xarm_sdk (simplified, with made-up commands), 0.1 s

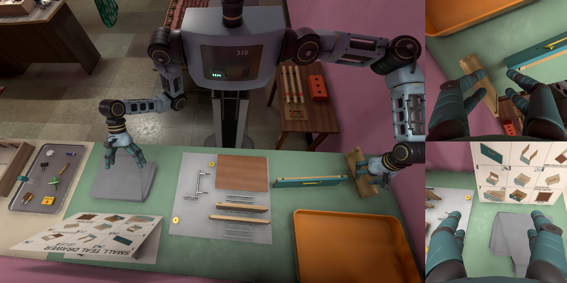R 411 -399 260, 64 6 -77, 9 -100 0, 112, tips 19 -66 131, 19 66 131, -19 66 131, -19 -66 131. L 376 555 173, 0 0 -100, -32 -95 0, 33, tips 19 25 131, 19 -25 131, -19 -25 131, -19 25 131. Base. Camera 660 11 947, -47 -9 -88, -8 99 -6
right.set_servo_cartesian([410.6, -399.5, 260.3, 179.9, -40.1, 5.1])
right.set_gripper_position(850)
right.move_thumb(18.6, -65.9, 131.1)
right.move_index(18.6, 65.9, 131.1)
right.move_middle(-18.6, 65.9, 131.1)
right.move_ring(-18.6, -65.8, 131.2)
left.set_servo_cartesian([376.1, 555.1, 173.3, 179.9, 0.1, -18.5])
left.set_gripper_position(252)
left.move_thumb(18.7, 24.6, 131.4)
left.move_index(18.6, -24.8, 131.4)
left.move_middle(-18.6, -25.1, 131.1)
left.move_ring(-18.6, 24.7, 130.9)
base.move(0.0, 0.0, 0.0)

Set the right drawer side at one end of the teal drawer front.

right.set_servo_cartesian([410.8, -399.3, 260.3, 180.0, -40.1, 5.0])
right.move_thumb(18.6, -65.8, 131.2)
right.move_index(18.6, 65.7, 131.2)
right.move_middle(-18.6, 65.7, 131.2)
right.move_ring(-18.6, -65.7, 131.2)
left.set_servo_cartesian([377.8, 605.0, 171.2, 180.3, -0.2, 0.0])
left.move_thumb(18.7, 24.5, 131.4)
left.move_index(18.6, -24.7, 131.4)
left.move_middle(-18.6, -24.8, 131.0)
left.move_ring(-18.6, 25.2, 130.5)
base.move(0.0, -0.1, 0.0)
